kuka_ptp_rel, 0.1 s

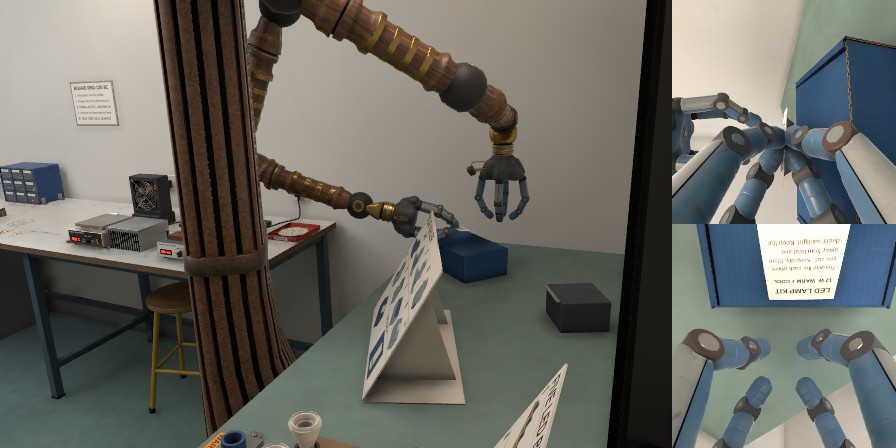R joints 6 58 -89 63 60 -77 0, 695 87 159, 0 0 -100, 50 87 0, 44, tips 0 -32 179, 31 0 179, 0 32 179, -31 0 179. L joints -14 -27 -5 98 9 6 43, 536 62 138, 92 -31 -23, -39 -72 -57, 5, tips 0 13 179, 10 0 179, 0 -12 178, -10 0 178. Torso joints 616. Base. Camera 36 -1544 629, 9 96 -27, 99 -11 -5

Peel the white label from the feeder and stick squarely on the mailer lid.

R: PTP_REL {A1 0.52, A2 -0.23, A3 -1.46, A4 1.78, A5 -0.13, A6 0.31, A7 1.80}
L: PTP_REL {A1 -0.09, A2 0.19, A3 -0.04, A4 -1.00, A5 0.01, A6 0.82, A7 0.03}
L: GRIP(0.0)
SET_torso({t1 0.8})
